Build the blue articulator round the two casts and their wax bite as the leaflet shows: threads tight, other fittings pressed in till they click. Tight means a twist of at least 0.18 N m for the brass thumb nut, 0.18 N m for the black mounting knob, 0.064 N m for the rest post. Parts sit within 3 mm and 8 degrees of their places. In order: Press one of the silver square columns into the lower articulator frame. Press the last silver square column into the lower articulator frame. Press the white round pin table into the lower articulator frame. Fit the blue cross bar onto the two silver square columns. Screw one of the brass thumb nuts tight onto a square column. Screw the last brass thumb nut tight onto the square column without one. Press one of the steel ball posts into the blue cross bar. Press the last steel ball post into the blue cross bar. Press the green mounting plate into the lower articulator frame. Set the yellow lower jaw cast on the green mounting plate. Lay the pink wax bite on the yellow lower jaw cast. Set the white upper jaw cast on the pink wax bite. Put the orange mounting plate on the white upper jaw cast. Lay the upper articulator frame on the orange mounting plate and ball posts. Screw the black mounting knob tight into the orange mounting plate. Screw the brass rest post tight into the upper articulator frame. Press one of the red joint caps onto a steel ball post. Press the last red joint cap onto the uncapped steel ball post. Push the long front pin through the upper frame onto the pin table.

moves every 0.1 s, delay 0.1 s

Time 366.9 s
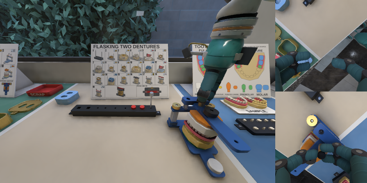C528 R541532302501600500588499547003t500487629i512506630m488508630e607477267 L406506282500600500567500425039t500528629i512472630m488472630e360445223 E500528

R502501499501557500500
R502501499500557500500
R501501499500558500500
R501501499500558500500
R500501498500557500500
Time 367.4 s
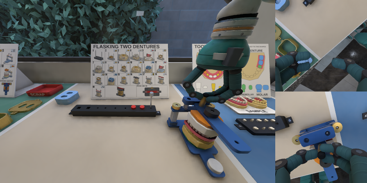C528 R541532302501600500583499445003t500487629i512506630m488507630e607479267 L406506282500600500567500425039t500528629i512472630m488472630e360445223 E500528

R500501498500557500500
R500501498500557500500
R500501498500557500500
R499501498500557500500
R499501499500558500500e499502500
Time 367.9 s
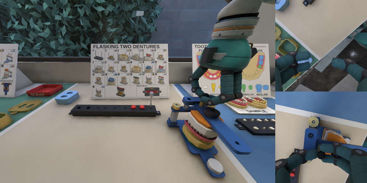C528 R541532302500600499492499400003t500486629i512506630m488507630e607482266 L406506282500600500567500425039t500528629i512472630m488472630e360445223 E500528

R499501499500557500500
R499501499500557500500
R499501499500558500500
R499501500500558500500
R499501500500557500500
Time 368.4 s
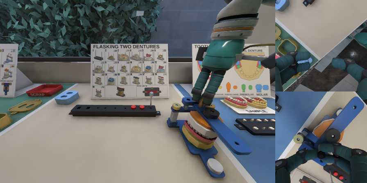C528 R540533302500600500409499460003t500486629i512506630m488507630e606484266 L406506282500600500567500425039t500528629i512472630m488472630e360445223 E500528

R499501500500555500500
R499501500500538500500
R499500500500515500500t500504498i500500501m500498500
hold
R499501499500500500500
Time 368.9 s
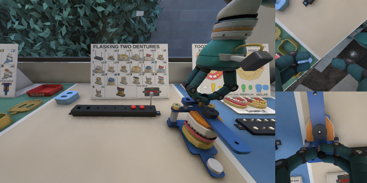C528 R540533302499600500400499503003t500487629i512506631m488508630e606486266 L406506282500600500567500425039t500528629i512472630m488472630e360445223 E500528

hold
R500501500
Rt500502499i500499500m500499500
Rt500501500i500499500
Rt500499500i500501500m500501500
Rt500497500i500503500m500503500
Rt500496500i500504500m500504500
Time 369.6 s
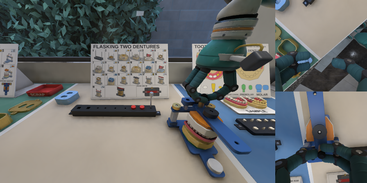C528 R540533302499600500400499504006t500485629i512507630m488509630e606486266 L406506282500600500567500425039t500528629i512472630m488472630e360445223 E500528

Rt500494499i500508500m500508500
Rt500495500i500513500m500512500
Rt500498500i500509500m500508500
hold
hold
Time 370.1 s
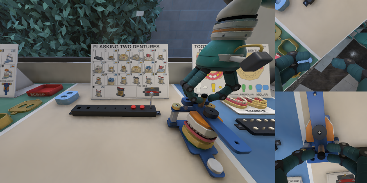C528 R540533302499600500400499503022t500480629i512519630m488519630e606486266 L406506282500600500567500425039t500528629i512472630m488472630e360445223 E500528

R500499500500493500500
R500499500500473500500
R500499500500455500500
R500499500500448500500
R500500501500446499500
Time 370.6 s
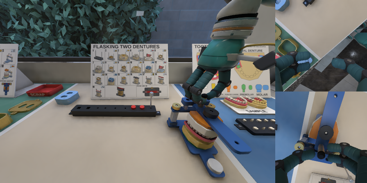C528 R540532302500600500419500441022t500480629i512519631m488519630e606484266 L406506282500600500567500425039t500528629i512472630m488472630e360445223 E500528

R499500501500446499500
R499500501500446500500
R500500500500445500500
R500500500500445500500
R500500500500446500500
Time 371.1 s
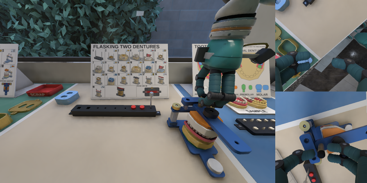C528 R540532302500600500498500400022t500480629i512519631m488519630e606481267 L406506282500600500567500425039t500528629i512472630m488472630e360445223 E500528

R500500500500446500500
R500500500500445500500
R500500500499446500500
R500500499499446500500
R500500499500446500500
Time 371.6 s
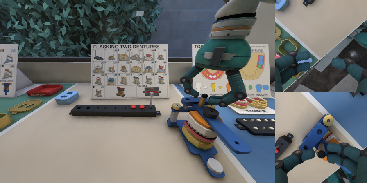C528 R540532302500600500584499445022t500480629i512519631m488519630e606479267 L406506282500600500567500425039t500528629i512472630m488472630e360445223 E500528

R500500499500446500500
R500500500500446500500
R500500500500446500500
R500500500499446500500
R500500500499445500500
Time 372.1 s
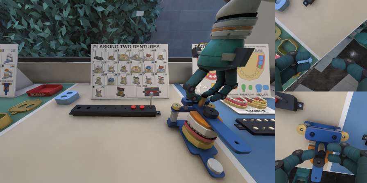C528 R540532302500600500586500551022t500480629i512519631m488519630e606478267 L406506282500600500567500425039t500528629i512472630m488472630e360445223 E500528

R500500500500446500500t500506500i500495500m500496500
R501500500500446500500
R500500500500452500500i500495500m500496500
R500500500500473500500t500503500i500495500m500496500
R500500500500491500500i500495500m500496500
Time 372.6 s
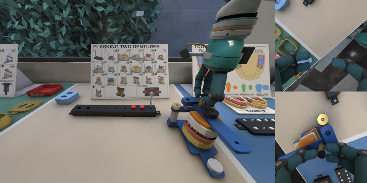C528 R540532302500600500529500596011t500486629i512514631m488515630e607476267 L406506282500600500567500425039t500528629i512472630m488472630e360445223 E500528

Rt500500501i500495500m500496500
Rt500497500i500495500m500496500
Ri500495500m500496500
Ri500500499m500496501
Ri500501499m500495500
Rt500501500i500499500m500501500
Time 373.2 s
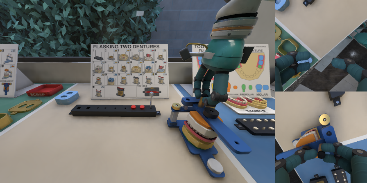C528 R540532302500600500528500596008t500484629i512508631m488509631e607476267 L406506282500600500567500425039t500528629i512472630m488472630e360445223 E500528

Rt500503499i500497500m500499499
Rt500505498i500495499m500498498
Rt500506498i500495498m500496498
Rt500504498i500496498m500497498
Rt500504499i500496498m500497499
Rt500503499
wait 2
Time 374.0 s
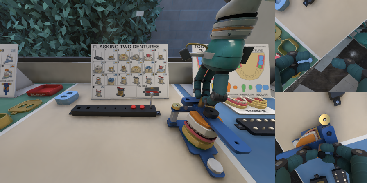C528 R540532302500600500528500596003t500487629i512507631m488508631e607476267 L406506282500600500567500425039t500528629i512472630m488472630e360445223 E500528

R500500500500515500500
R500501500500537500500i500497499
R500501500500551500500t500502499m500498499
R500501500500556500500
R500501500500557500500
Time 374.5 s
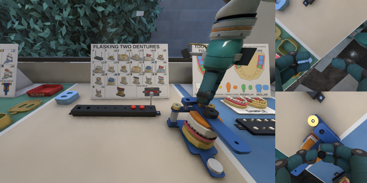C528 R540533302500600500587500549003t500487629i512506631m488508630e606478267 L406506282500600500567500425039t500528629i512472630m488472630e360445223 E500528

R500501500500557500500t500503499m500498499e500501500
R500501500500556500500i500496499m500497499
R500501500500556500500
R500501500500542500500i500497499
R500501500500520500500
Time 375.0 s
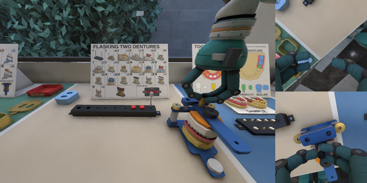C528 R540533302500600500594500465002t500487629i512506631m488507630e606479267 L406506282500600500567500425039t500528629i512472630m488472630e360445223 E500528

hold
hold
R500501500500509500500t500504498
R500501500500519500500t500507496i500495497m500495497
R500501500500523500500t500509495i500493496m500494496
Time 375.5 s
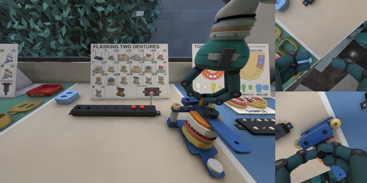C528 R540533302500600500585500448002t500487629i512506631m488507630e606479267 L406506282500600500567500425039t500528629i512472630m488472630e360445223 E500528

R500500500500523500500
R500500500500523500500m500494497
R500500499500523500500
R500500499500523500500
R500500500500521500500
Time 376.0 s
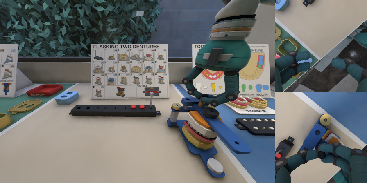C528 R540533302500600499555500417001t500488629i512505630m488506630e606480267 L406506282500600500567500425039t500528629i512472630m488472630e360445223 E500528

R500500500500513500500
hold
Rt500507496i500494497m500495497
Rt500506497i500495498m500496498
R500500499500502500500
R500500500500511500500
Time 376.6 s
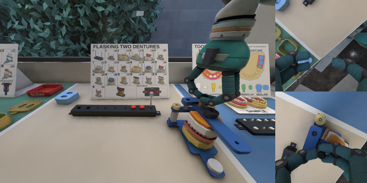C528 R540533302500600499545499411001t500488629i512505630m488506630e606481267 L406506282500600500567500425039t500528629i512472630m488472630e360445223 E500528

R500500500500521500500
R500500500500526500500t500507496i500494497
R500500500500527500500m500495497
R500500500500527500500
R500500500500525500500m500494497
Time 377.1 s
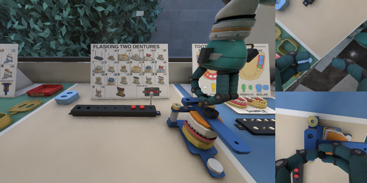C528 R540533302500600499505499400001t500488629i512505630m488507630e606482267 L406506282500600500567500425039t500528629i512472630m488472630e360445223 E500528

R500500500501516500500t500508495i500494496m500493496
hold
hold
R500500500500509500500
R500500500500518500500
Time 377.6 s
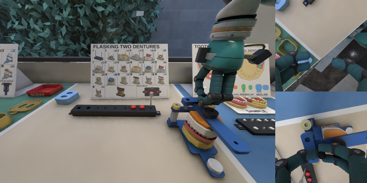C528 R540533302499600500481500402000t500488629i512503630m488508631e606482266 L406506282500600500567500425039t500528629i512472630m488472630e360445223 E500528

R500500500500522500500
R500500500500520500500
R500500500500512500500
hold
R500500500500501500500
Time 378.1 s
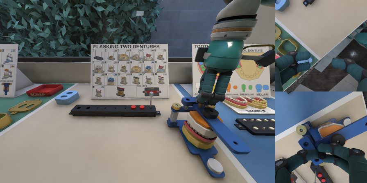C528 R540533302499600500456499410000t500488628i512502629m488508630e606483266 L406506282500600500567500425039t500528629i512472630m488472630e360445223 E500528

hold
R500500500500502499500
R500500500500508499500
R500500499500514500500
R500500499500511500500
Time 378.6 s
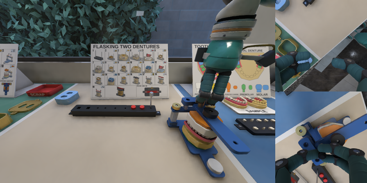C528 R540533302499600500446499416000t500488628i512502629m488508630e606483266 L406506282500600500567500425039t500528629i512472630m488472630e360445223 E500528

hold
R500500500
hold
Rt500506497i500497499m500493497
Rt500502499i500499499m500498499
Rt500499500i500501500m500501500
Rt500498500i500502500m500502500
Rt500497500i500504500m500504500
Rt500496500i500505500m500505500
Rt500492501i500512500m500511501
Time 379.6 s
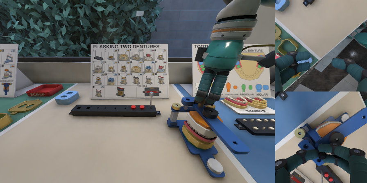C528 R540533302499600500443499418004t500486629i512504629m488510630e606483266 L406506282500600500567500425039t500528629i512472630m488472630e360445223 E500528

Rt500495501i500515501m500512501
Ri500518502m500512501
Ri500518502m500509501
Ri500508502m500503501
Ri500499501m500497501
